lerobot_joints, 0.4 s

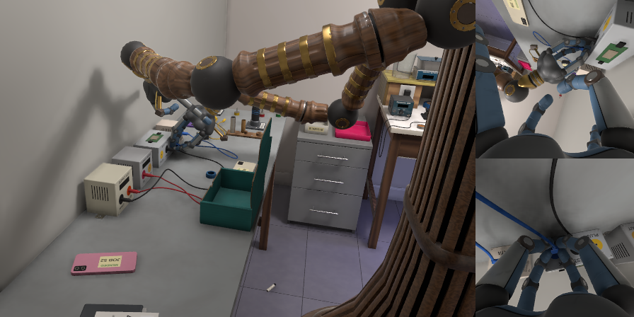R joints 75 24 -75 97 29 -63 -35, 759 -368 844, 62 13 -77, 58 59 56, 17, tips 0 -17 179, 17 1 179, 3 20 179, -21 -1 179. L joints 1 66 -72 55 104 -68 -88, 724 -281 1036, -25 -70 -66, 51 48 -71, 19, tips 0 20 163, 146 0 158, 0 -19 163, -146 0 157. Torso joints 440. Base. Camera 329 1040 1465, 13 -90 -42, -98 -17 5
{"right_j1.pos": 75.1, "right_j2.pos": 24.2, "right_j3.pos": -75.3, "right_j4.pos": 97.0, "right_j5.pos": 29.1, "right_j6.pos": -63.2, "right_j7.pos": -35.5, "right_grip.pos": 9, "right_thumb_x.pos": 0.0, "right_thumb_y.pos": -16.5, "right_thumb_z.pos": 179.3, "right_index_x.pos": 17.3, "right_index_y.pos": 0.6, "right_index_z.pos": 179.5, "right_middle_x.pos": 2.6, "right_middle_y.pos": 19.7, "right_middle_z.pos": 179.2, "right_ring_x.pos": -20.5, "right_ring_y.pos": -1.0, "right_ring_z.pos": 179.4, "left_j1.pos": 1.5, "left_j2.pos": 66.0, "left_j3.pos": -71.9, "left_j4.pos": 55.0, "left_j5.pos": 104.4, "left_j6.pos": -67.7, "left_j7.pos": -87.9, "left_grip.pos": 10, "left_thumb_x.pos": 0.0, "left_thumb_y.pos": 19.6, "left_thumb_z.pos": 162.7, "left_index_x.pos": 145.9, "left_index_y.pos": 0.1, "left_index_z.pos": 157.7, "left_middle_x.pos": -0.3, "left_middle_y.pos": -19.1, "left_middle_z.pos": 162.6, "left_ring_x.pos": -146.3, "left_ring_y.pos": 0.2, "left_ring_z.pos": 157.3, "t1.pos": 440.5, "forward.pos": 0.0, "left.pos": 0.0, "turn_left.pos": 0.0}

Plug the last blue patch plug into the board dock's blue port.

{"right_j1.pos": 76.0, "right_j2.pos": 23.7, "right_j3.pos": -75.7, "right_j4.pos": 96.8, "right_j5.pos": 30.0, "right_j6.pos": -61.0, "right_j7.pos": -37.7, "right_grip.pos": 1, "right_thumb_x.pos": 0.0, "right_thumb_y.pos": -12.1, "right_thumb_z.pos": 177.3, "right_index_x.pos": 16.2, "right_index_y.pos": 0.5, "right_index_z.pos": 179.1, "right_middle_x.pos": -2.5, "right_middle_y.pos": 14.7, "right_middle_z.pos": 176.9, "right_ring_x.pos": -14.6, "right_ring_y.pos": 4.4, "right_ring_z.pos": 176.5, "left_j1.pos": 1.4, "left_j2.pos": 66.0, "left_j3.pos": -71.9, "left_j4.pos": 55.0, "left_j5.pos": 104.5, "left_j6.pos": -67.8, "left_j7.pos": -87.9, "left_grip.pos": 10, "left_thumb_x.pos": 0.0, "left_thumb_y.pos": 19.5, "left_thumb_z.pos": 162.8, "left_index_x.pos": 145.9, "left_index_y.pos": 0.1, "left_index_z.pos": 157.8, "left_middle_x.pos": -0.3, "left_middle_y.pos": -18.8, "left_middle_z.pos": 162.4, "left_ring_x.pos": -146.3, "left_ring_y.pos": 0.2, "left_ring_z.pos": 157.1, "t1.pos": 440.7, "forward.pos": 0.0, "left.pos": 0.0, "turn_left.pos": 0.0}
